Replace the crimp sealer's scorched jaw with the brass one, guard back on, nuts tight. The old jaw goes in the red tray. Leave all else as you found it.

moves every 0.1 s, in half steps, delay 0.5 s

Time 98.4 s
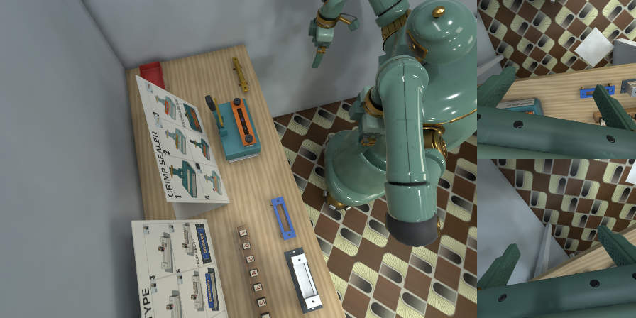C568 R566675422500600500488500401110e593630488 L575653329501600500489500401110e587633267

hold
B501501504
B502503515
R500498497 L500500497 B504506530
B506509543
B507512554
B508514564
B509515569
B510516572
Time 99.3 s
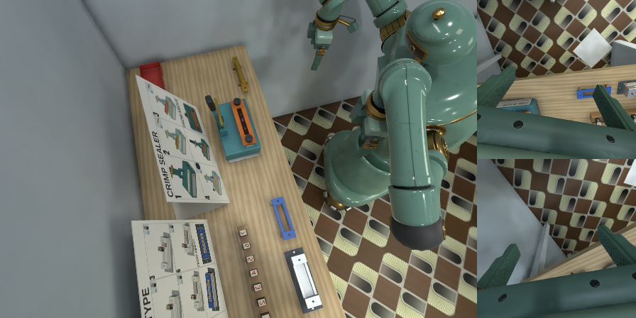C568 R563675416500600499493499400110e587630483 L576653324501600500493500400110e591633261

R501500501 B510516572
B509514567
B508513559
B506511549
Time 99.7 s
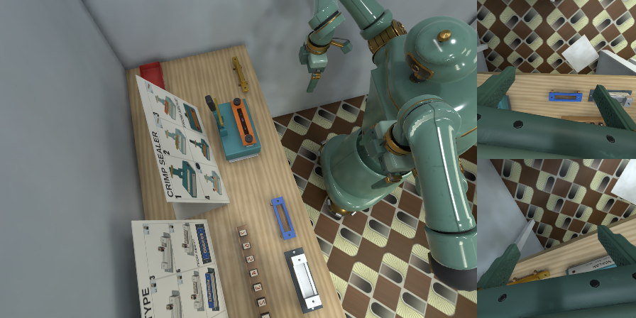C568 R554675388500600500511500401110e565629459 L584653300501600500512500401110e610633242

B505508536
B503505522
hold
L501498504
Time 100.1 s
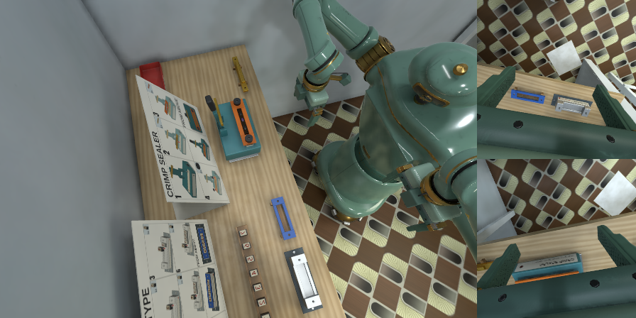C568 R550675357500600500531500405110e547630429 L597653277501600500532500405110e635633225

hold
hold
hold
hold
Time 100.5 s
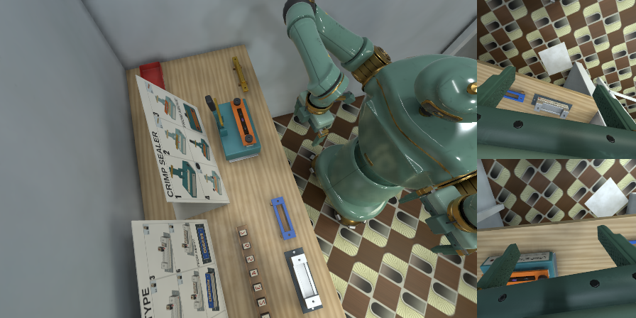C568 R550675346500600500538500407110e542630417 L603654269501600501539500408110e645633221

R493500501500528500460
R486502499500558500460
R479504498500580500460
R475504499501596501475
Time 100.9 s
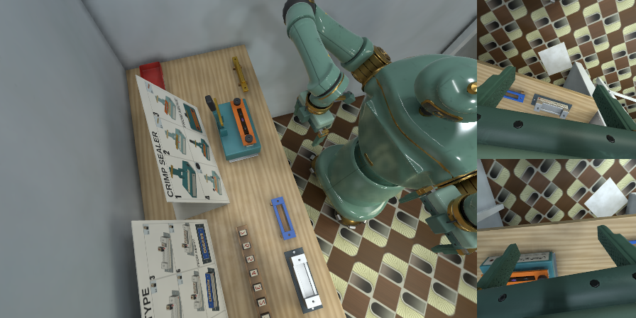C568 R550675346500600500538500407110e542630417 L603653269501600500538500408110e644633221

R472504499501604501500
R472504499500604500500
R472506499499604501500
R473506497500606503500
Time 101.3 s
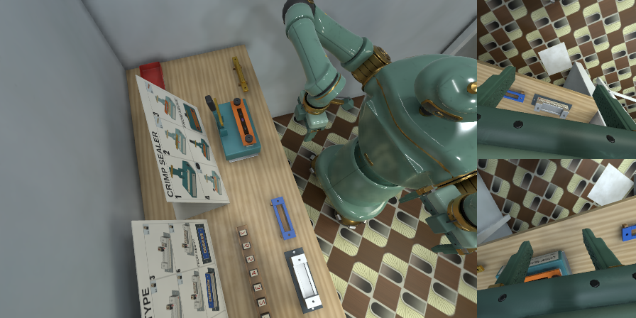C568 R547675346500600500501500400070e541631417 L603653269501600500538500408110e644633221

R473504497500606503500
R473504497500604500500
R472504499500606500500
R472504499500606503500
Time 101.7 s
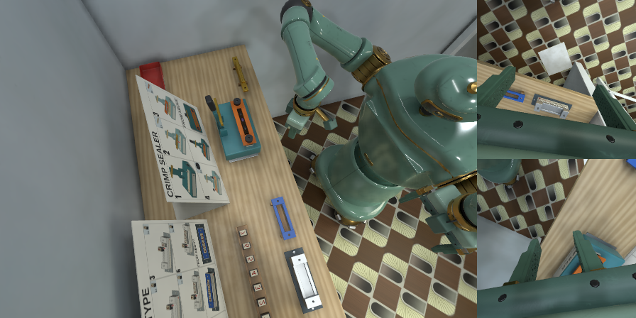C568 R541677346501600500429500429046e540633417 L603653269501600500538500408110e644633221

R473504497500606503500
R473504497500606500500
R472504499500604500500
R472504499500604503500
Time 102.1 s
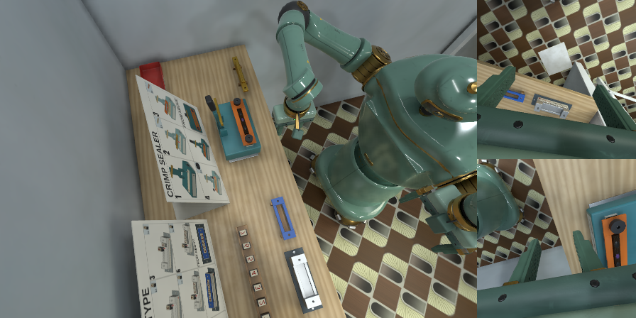C568 R534678345501600500400501502046e538635416 L603653269501600500538500408110e644633221

R473504497500606503500
R473506497501606501500
R472506499500604500500
R472504499499604501500
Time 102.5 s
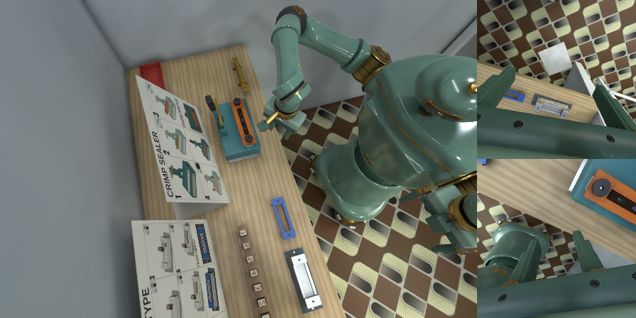C568 R528679345501600500432501574046e537638415 L603653269501600500538500408110e644633221

R472504499500606503500
R473504497501606501500
R473504497500606500500
R473504497500604500500
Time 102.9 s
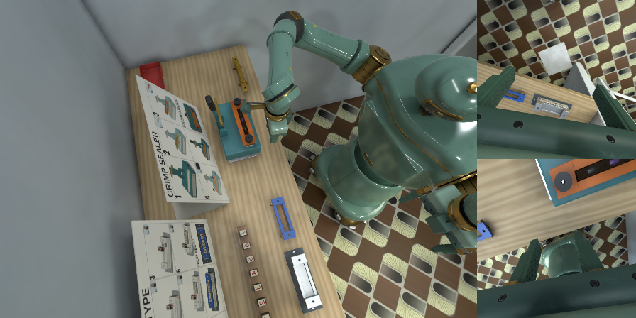C568 R521680344500600500506500600046e535642413 L603653269501600500538500408110e644633221

R472504499501604501500
R473504497500600503500
R480504499499578501500
R486502499499554501500
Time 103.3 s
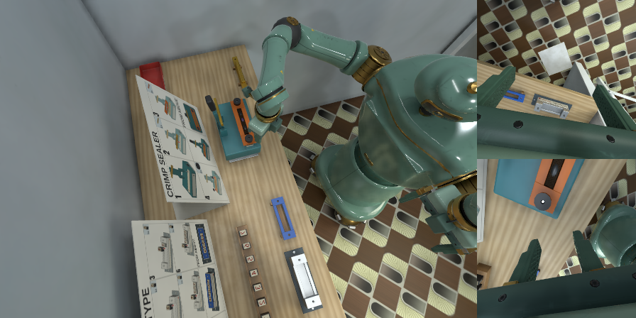C568 R515681344500600500576500565046e534645411 L603653269501600500538500408110e644633221

R494500500500528500500
hold
hold
R501498501501500501500
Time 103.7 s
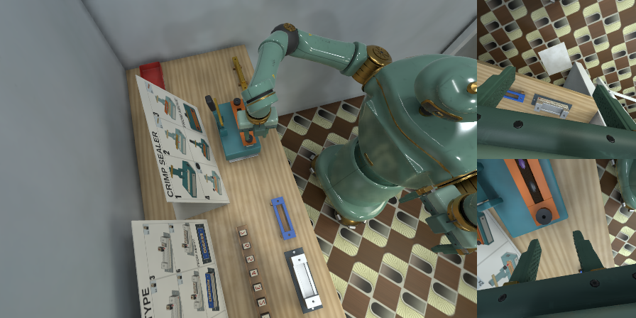C568 R509682343500600500600500499046e533648409 L603653269501600500538500408110e644633221

hold
R501502501500500500496
R497516508
R492534518
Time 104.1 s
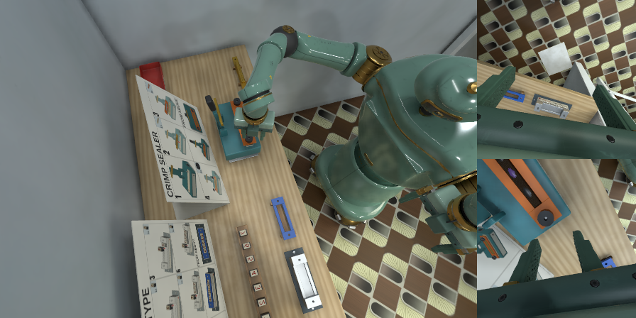C568 R508683343501600500599499486046e533649408 L603653269501600500538500408110e644633221

R489550524
R489556524
R492546515
R498532507
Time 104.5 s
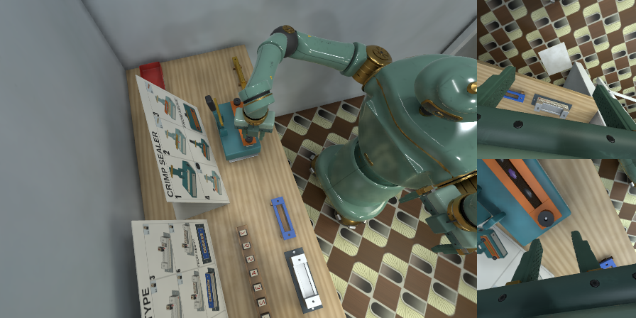C568 R508684344500600500599500486042e532650409 L603653269501600500538500408110e644633221

R500516503
R501504501
hold
hold
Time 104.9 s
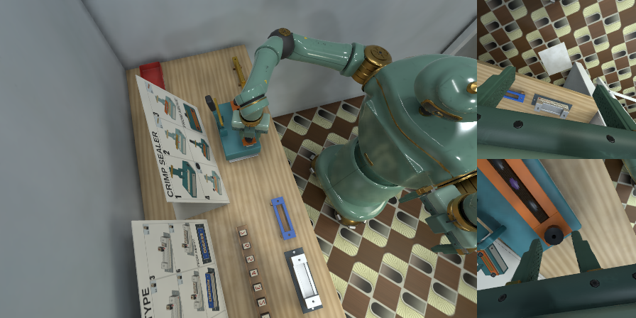C568 R506695348500600500599500486042e532657413 L603653269501600500538500408110e644633221

R500498500500500500460
R500498500500500500460
R503498500500500500474
hold
hold
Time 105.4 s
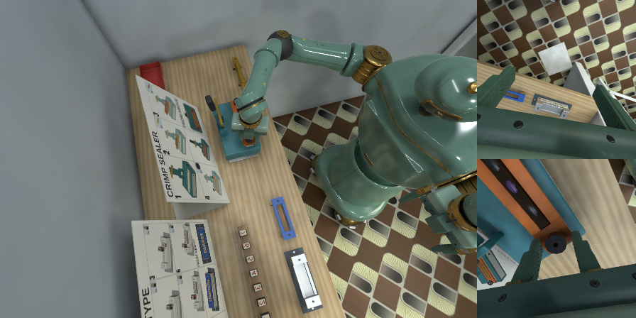C568 R506698349500600500599500486042e531658414 L603653269501600500538500408110e644633221

hold
R503498500500452500500
R503498500499406499500
R503498500499390499500
R503498500500388500500
R503498500501388499500
